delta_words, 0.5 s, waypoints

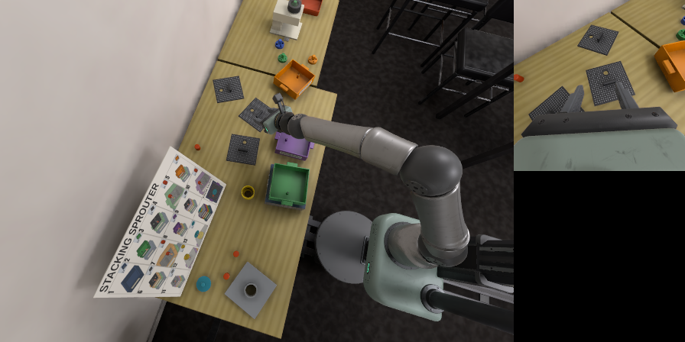R 56 806 469, -47 68 56, 77 0 64, 60. Base. Camera 906, 4 96 29, 100 -4 0

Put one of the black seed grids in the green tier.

R left 8 down 38 away 56 ccw 11 B500500500
